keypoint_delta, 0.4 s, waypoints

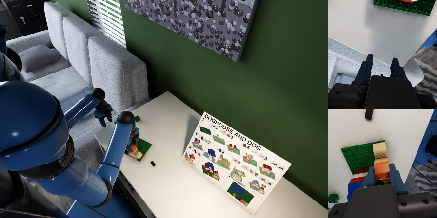R -171 888 580, 0 100 0, -49 0 -87, 30. L -349 905 766, -1 100 0, -51 0 -86, 41. Base. Camera 978, 0 72 70, 100 0 0

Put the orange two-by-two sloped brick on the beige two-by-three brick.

R501501500504501511492500489 L500500500 B500500500
